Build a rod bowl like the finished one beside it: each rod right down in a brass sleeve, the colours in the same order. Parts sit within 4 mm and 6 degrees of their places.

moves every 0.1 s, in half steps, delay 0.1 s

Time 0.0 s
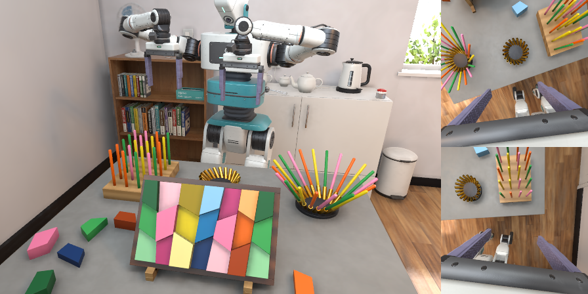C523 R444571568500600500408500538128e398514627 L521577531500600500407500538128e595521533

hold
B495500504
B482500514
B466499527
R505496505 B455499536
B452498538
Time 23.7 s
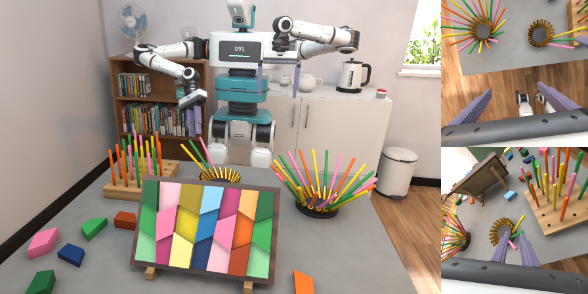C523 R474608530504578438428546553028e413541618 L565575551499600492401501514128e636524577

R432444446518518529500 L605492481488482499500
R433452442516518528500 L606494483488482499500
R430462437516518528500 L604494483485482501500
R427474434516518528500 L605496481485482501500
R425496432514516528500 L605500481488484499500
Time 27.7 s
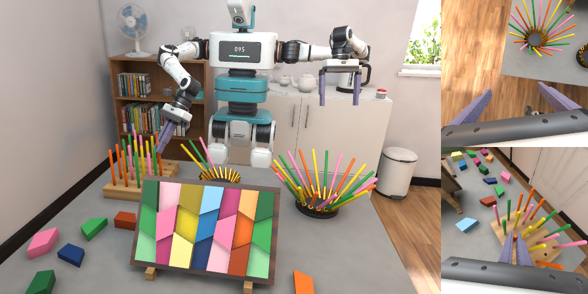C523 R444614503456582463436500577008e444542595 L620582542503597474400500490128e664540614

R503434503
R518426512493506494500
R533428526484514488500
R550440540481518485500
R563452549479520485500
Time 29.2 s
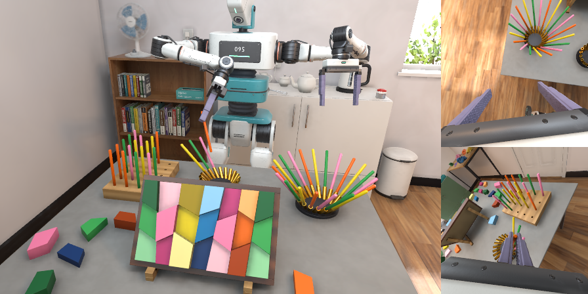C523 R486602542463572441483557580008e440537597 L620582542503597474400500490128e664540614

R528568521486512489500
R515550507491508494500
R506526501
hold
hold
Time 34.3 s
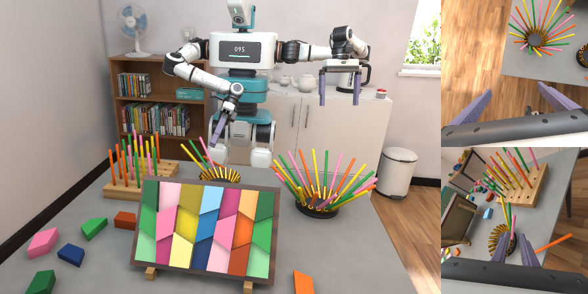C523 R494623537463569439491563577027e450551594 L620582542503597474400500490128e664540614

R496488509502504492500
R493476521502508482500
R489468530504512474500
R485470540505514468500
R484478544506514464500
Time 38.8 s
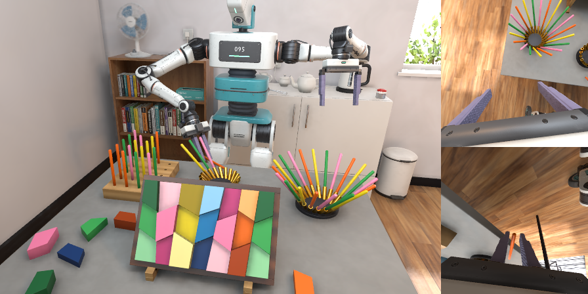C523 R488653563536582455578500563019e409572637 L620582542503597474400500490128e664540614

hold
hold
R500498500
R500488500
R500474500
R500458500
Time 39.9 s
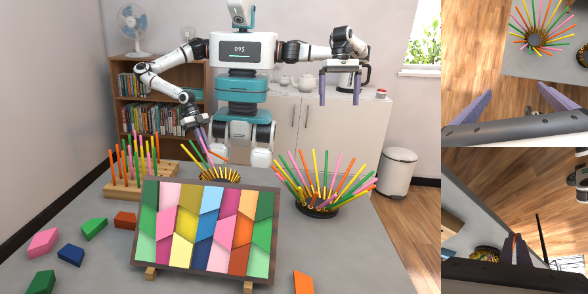C523 R488643563536582455578500563008e407568637 L620582542503597474400500490128e664540614

R502482500507502504500
R504462501515506507500
R504444501522508513500
R502436498525510516500e520456437
R501432494529510517500
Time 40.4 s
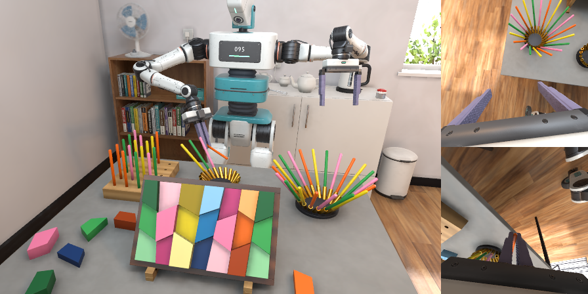C523 R489634563528589464581498559008e409562628 L620582542503597474400500490128e664540614

R498438489529510519500
R497444485529510519500
R496448481529510517500
R497456477529510517500
R500464471527510516500
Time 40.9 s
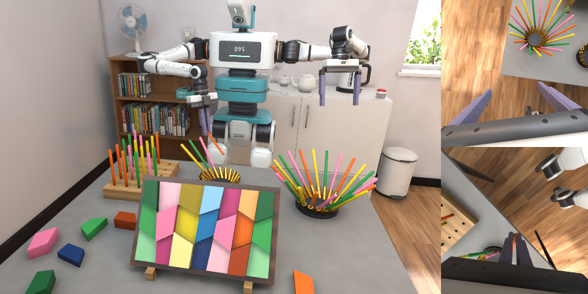C523 R488619560510599488586497550008e422551610 L620582542503597474400500490128e664540614

R505474468527510518500
R508484467527510518500
R513492468527510518500
R517498469525510516500
R516500473520508513500
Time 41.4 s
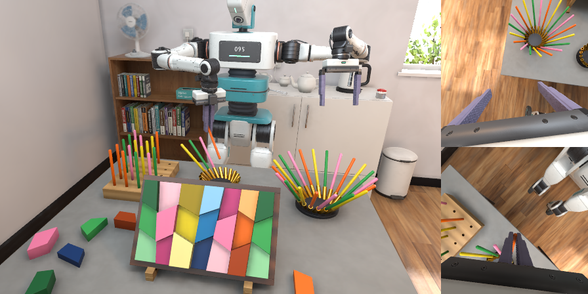C523 R491613551494599514591500541008e446546595 L620582542503597474400500490128e664540614

R511502480512506509500
R505502489505504505500
hold
hold
hold
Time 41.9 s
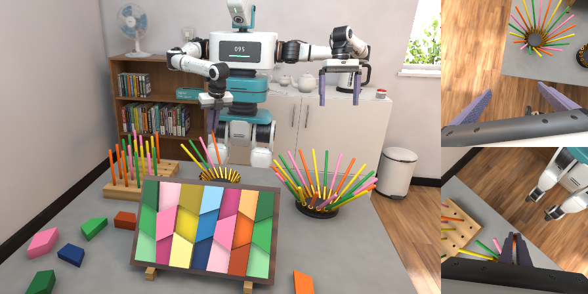C523 R493614548489597523592501538008e454546592 L620582542503597474400500490128e664540614

hold
R499504496
R497508493502500500500
R497510493
R499510494
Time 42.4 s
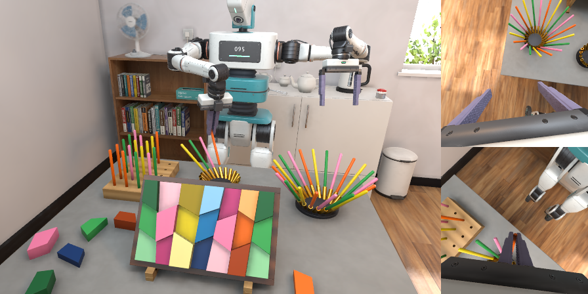C523 R493615547489597524593501538008e456546592 L620582542503597474400500490128e664540614

R504510491
R505512489
R504512491
R504510493
hold
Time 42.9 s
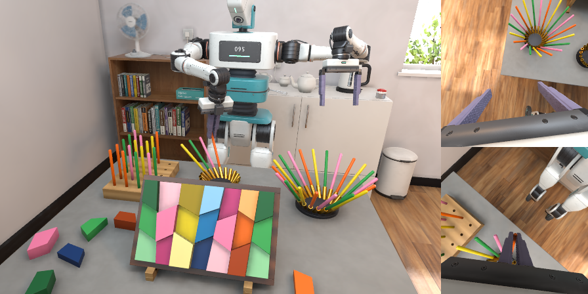C523 R493618544489597524592501538008e460548591 L620582542503597474400500490128e664540614

hold
hold
R502510492
R505520485
R508522483
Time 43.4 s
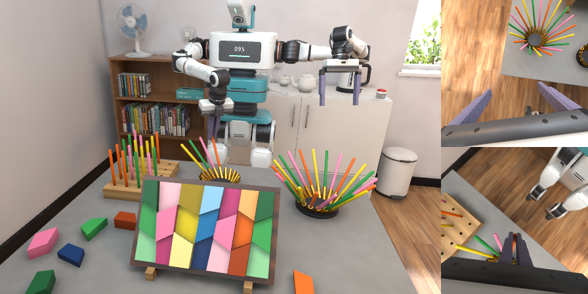C523 R494620543489597524593501538008e462549591 L620582542503597474400500490128e664540614

R505518485
hold
R500504498
hold
hold
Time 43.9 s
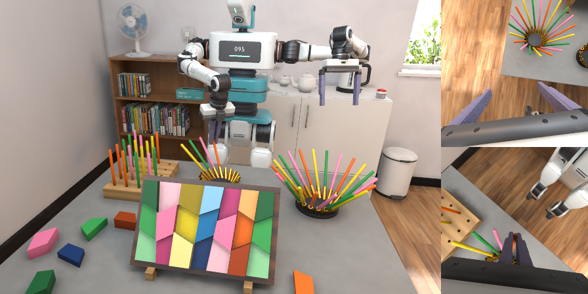C523 R495622541489597524593501538008e466550590 L620582542503597474400500490128e664540614

R500502498500500500519
hold
hold
hold
R500496498
R503476495500492502500
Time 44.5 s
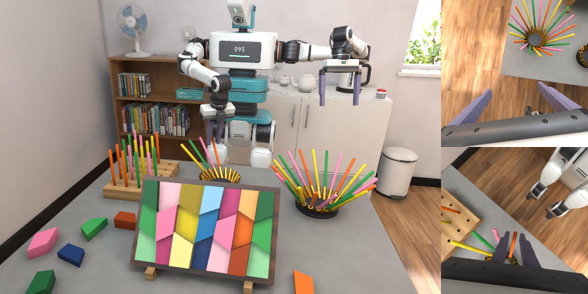C523 R495623541489597524593501538027e467550590 L620582542503597474400500490128e664540614

R503452488500482502500
R494430482502474502500
R484418480503468503500
R472418479503466505500
R460426479503464505500
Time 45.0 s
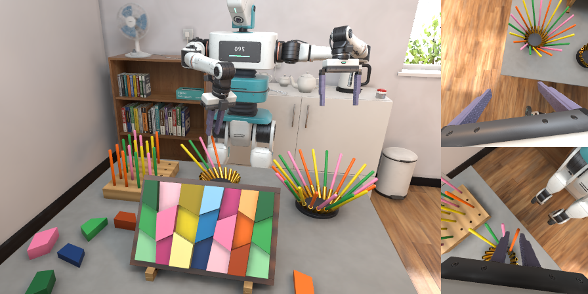C523 R493606537482596522582503557027e473539590 L620582542503597474400500490128e664540614

R450436478503464505500
R445444479503464505500
R441452480503464505500
R437458480503464505500
R433466481503464505500
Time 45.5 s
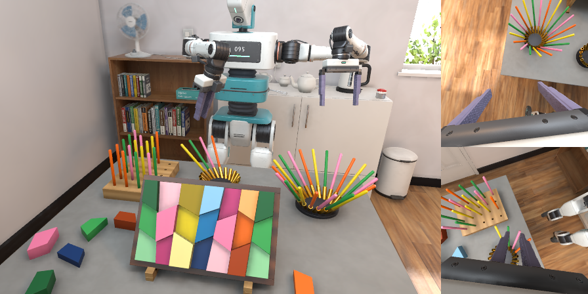C523 R479590531471595516558504581027e471531590 L620582542502597474400500490128e664540614

R431474480503464505500
R427484479503464505500
R427492479503464505500
R425502479503466505500
R425512479503466505500
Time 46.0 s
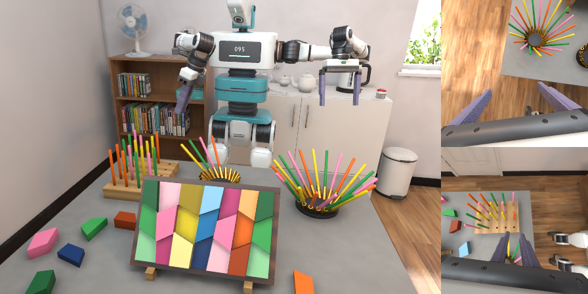C523 R459585525464593507528503596027e460529592 L620582542502597474400500490128e664540614

R424526481503464505500
R426538481503464505500
R430552482503464505500
R438562484501466504500
R459560489502474502500
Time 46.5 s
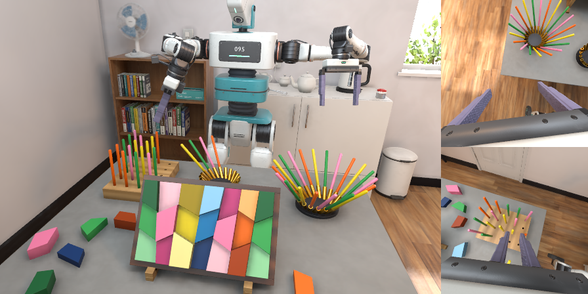C523 R439595520459591497495501600027e446533595 L620582542502597474400500490128e664540614

R479548493502482502500
R495526497500490500500
R498506500500496500500
hold
hold
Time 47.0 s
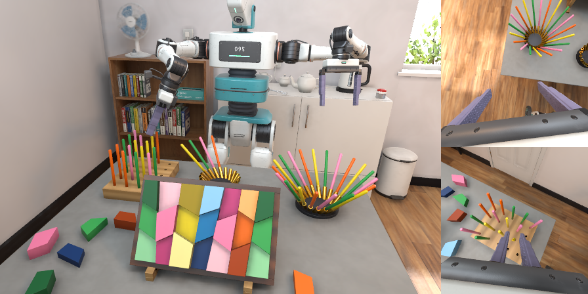C523 R435604519458591493482500598027e443536596 L620582542502597474400500490128e664540614

R502540500
R500576500
R500574500
R500546500
R502522500
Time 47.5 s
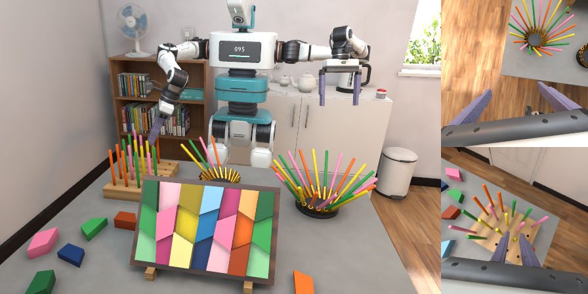C523 R435616519458591493483500599027e444543595 L620582542503597474400500490128e664540614

R500508500
hold
R500500500500500500472
hold
hold
hold
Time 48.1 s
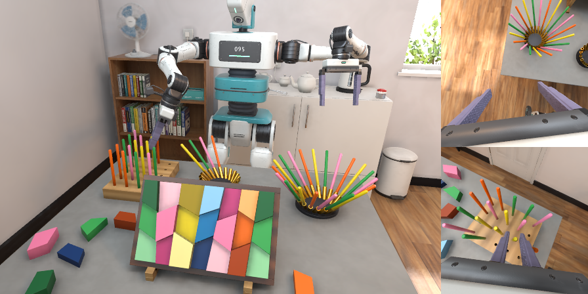C523 R435618519458591493483500598027e444544595 L620582542503597474400500490128e664540614

hold
hold
hold
hold
R500486500
R500470500
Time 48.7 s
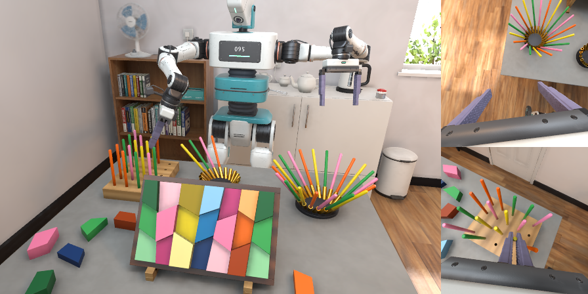C523 R435617519458591493483500598009e444543595 L620582542503597474400500490128e664540614

R500448500
R502434500498500500500
R514420503490498500500
R531416507481494502500
R554422506475492502500
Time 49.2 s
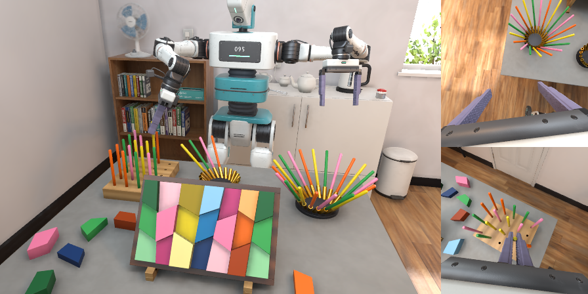C523 R439599519458589485480507598009e437533599 L620582542502597474400500490128e664540614

R576436507473490502500
R592452511471488502500
R598468518469488503500
R601484527469490503500
R599496533471490502500
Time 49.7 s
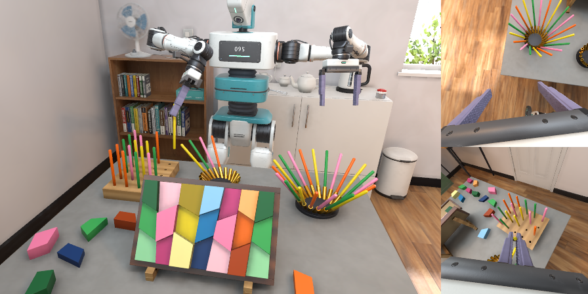C523 R463587524459579456470534589009e434525602 L620582542503597474400500490128e664540614

R596508538473490502500
R593518544473490502500
R588528547475490501500
R585534548477490501500
R581542549479492501500
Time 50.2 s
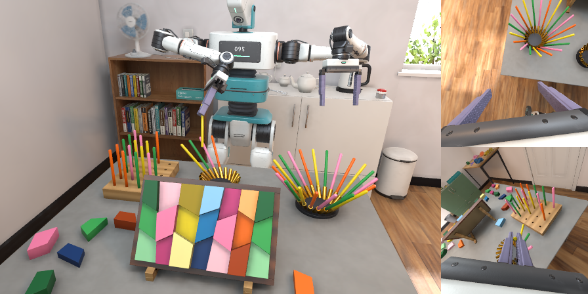C523 R487592536463565434461554575009e442528597 L620582542503597474400500490128e664540614

R577552548482494500500e573526469
R571564541e584520472
R561570528498500502500e585520476
R540564513500500500500e563516486
R518550500e534514493
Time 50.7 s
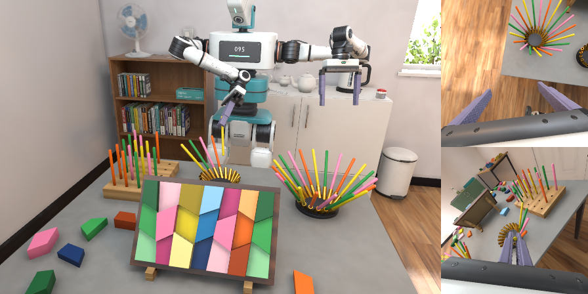C523 R504608545464558427459560568009e462534591 L620582542503597474400500490128e664540614

R505526497
R500508498
hold
hold
R499510494
R499520487
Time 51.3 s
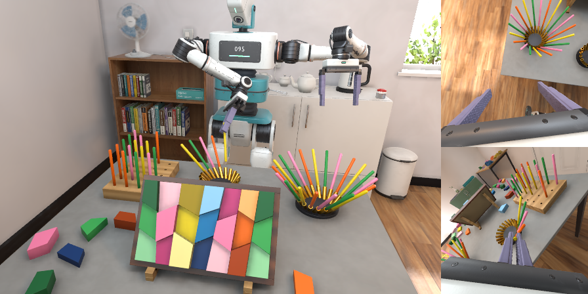C523 R505612544465559427459560569009e464536590 L620582542503597474400500490128e664540614

R499520485
R499516487
R501514488
R501516486
R500522482
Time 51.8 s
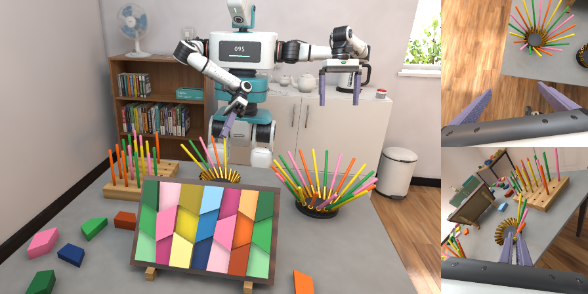C523 R505617541464559427459560569009e465539590 L620582542503597474400500490128e664540614

R501526478
R501524478
R502520484
R502510492
R500504498
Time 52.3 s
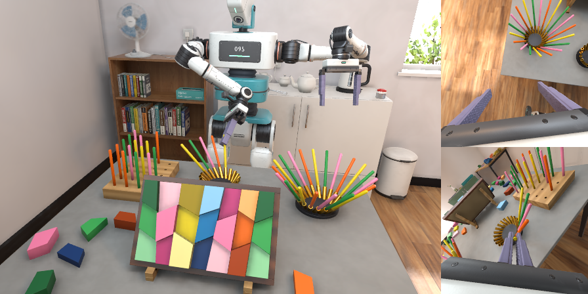C523 R505623536464559427459560569009e466543590 L620582542503597474400500490128e664540614

R500502498
hold
R500502498502500500519
hold
hold
hold
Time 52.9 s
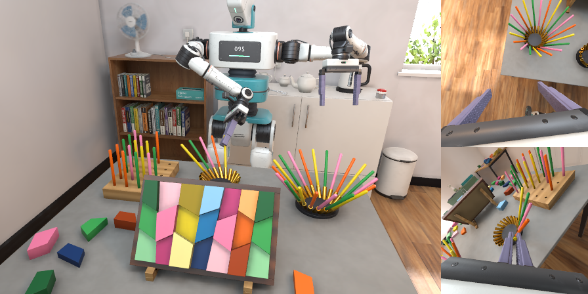C523 R505623536464559428459560569021e467543590 L620582542503597474400500490128e664540614

hold
hold
R500496502
R498482516
R493462529
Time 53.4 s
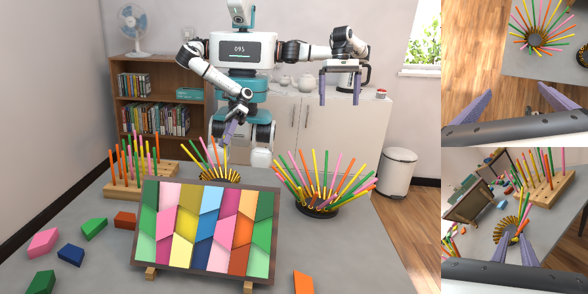C523 R505622537464559428459560569028e466542590 L620582542503597474400500490128e664540614

R475440529
R452428520
R431430505
R416440489502500498500
R410452480511500498500
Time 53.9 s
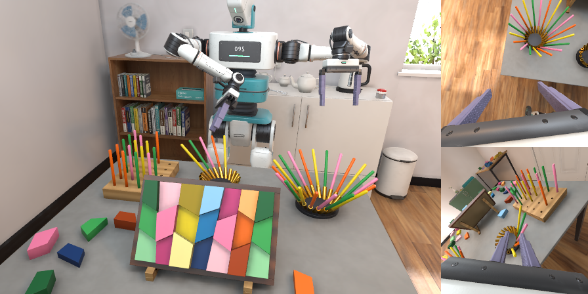C523 R491604540465560428459560569028e449528595 L620582542502597474400500490128e664540614

R409462475519500498500
R408468473525498498500
R406472472528498496500
R405478474528498496500
R405482474528498496500
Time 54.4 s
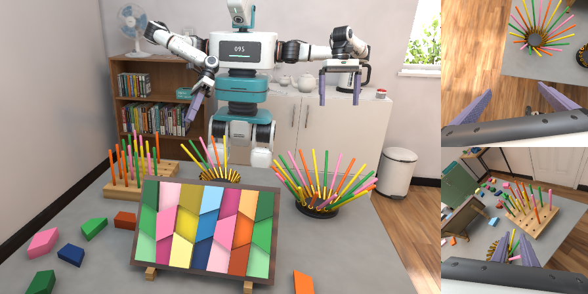C523 R466596533468575443460544580028e427519609 L620582542502597474400500490128e664540614

R403486474530498496500
R403490476530498496500
R401496477530498496500
R400500479530498496500
R402506482530498496500
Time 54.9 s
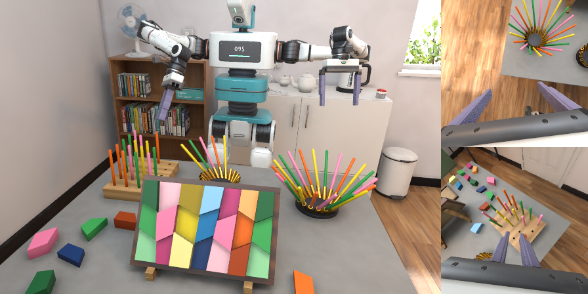C523 R439594526472590465460522589028e421520614 L620582542502597474400500490128e664540614

R401514484530496496500
R403526484527496498500
R409534487523498497500
R434538493517498498500
R464536498510500500500
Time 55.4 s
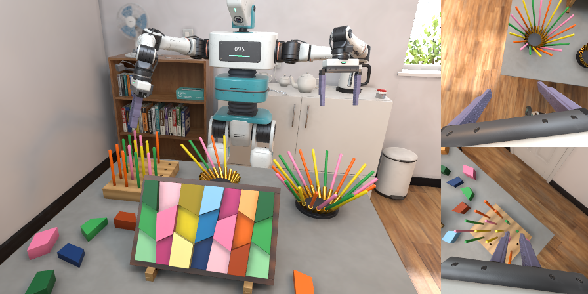C523 R416601523477597487458502591028e426529607 L620582542503597474400500490128e664540614

R486522499505500503500
R494506499502500502500
hold
hold
hold
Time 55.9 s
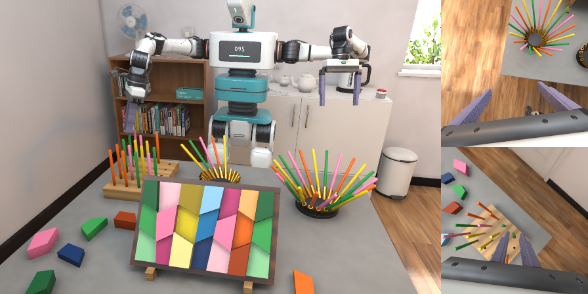C523 R414604523476597489458500591028e428531605 L620582542503597474400500490128e664540614

hold
R500540500
R500576500
R500576500
R500548498
R500522500
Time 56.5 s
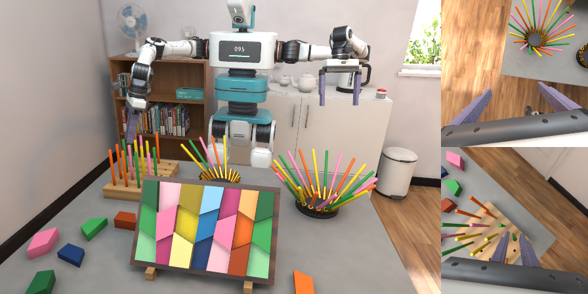C523 R414617523476597489458500591028e428538604 L620582542503597474400500490128e664540614

hold
hold
R500500500500500500472
hold
hold
hold
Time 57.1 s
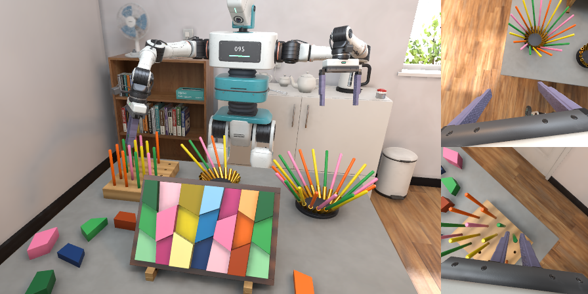C523 R414618523476597489458500591019e428538604 L620582542503597474400500490128e664540614

hold
hold
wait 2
R500486500
R500470500
R500448500
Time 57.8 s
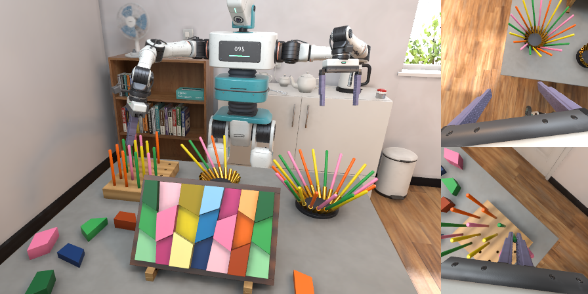C523 R414615523476597489458500591009e428537604 L620582542503597474400500490128e664540614

R500432500
R500418500
R503410503500498500500
R518408510497490503500e486442524
R536412521494482509500e475434539
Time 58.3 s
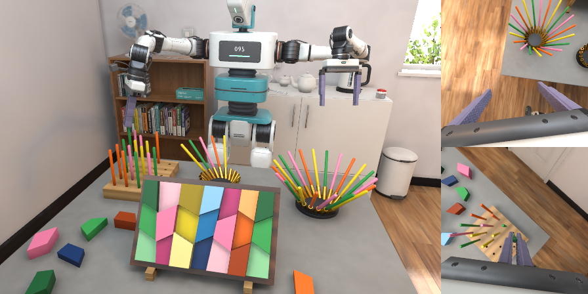C523 R415593524476596487455501589009e426525607 L620582542503597474400500490128e664539614

R553422530491480510500
R564432535493478511500
R574442535493476511500
R580450535491476510500
R586458536491476510500
